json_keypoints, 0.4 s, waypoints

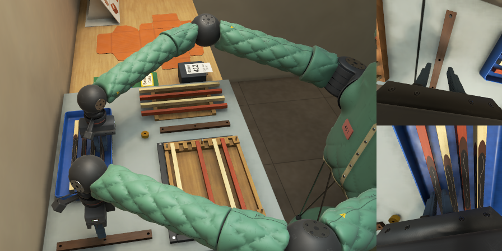R 981 -167 22, 0 1 -100, 100 -3 0, 13. L 980 188 77, 0 0 -100, -2 -100 0, 40. Camera 865 814 966, -14 -73 -67, -98 18 0
{"right": {"points": [980.8, -167.8, 142.3, 964.2, -166.7, 22.3, 997.1, -167.7, 22.2]}, "left": {"points": [979.9, 187.8, 197.0, 979.4, 157.9, 77.0, 980.3, 217.6, 77.0]}}

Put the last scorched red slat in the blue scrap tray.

{"right": {"points": [981.0, -167.5, 140.7, 956.9, -166.1, 20.7, 1004.7, -167.5, 20.6]}, "left": {"points": [979.9, 188.1, 197.0, 979.3, 158.0, 77.0, 980.3, 217.7, 76.9]}}
